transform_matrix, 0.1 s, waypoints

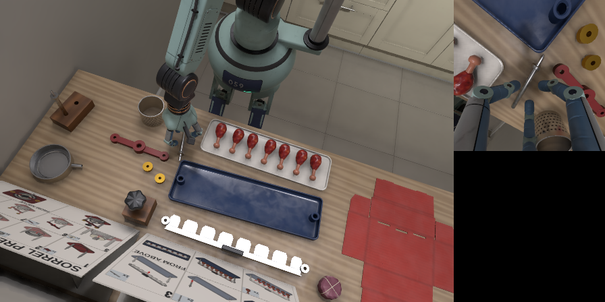R 380 -119 49, 3 1 -100, 14 -99 0, 35, tips 0 -26 146, 22 13 146, -22 13 146. Base. Camera 826 71 910, -46 -5 -89, -27 96 9
matrix: 0.989 0.144 0.035 0.380 0.144 -0.990 0.007 -0.119 0.035 -0.001 -0.999 0.049; gripper: 0.035; thumb: 0.000 -0.026 0.146; index: 0.022 0.013 0.146; middle: -0.022 0.013 0.146
base: 0.000 0.000 0.000

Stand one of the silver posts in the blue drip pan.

matrix: 0.984 0.171 0.042 0.384 0.171 -0.985 0.008 -0.118 0.043 -0.001 -0.999 0.050; index: 0.022 0.012 0.146; middle: -0.023 0.013 0.147
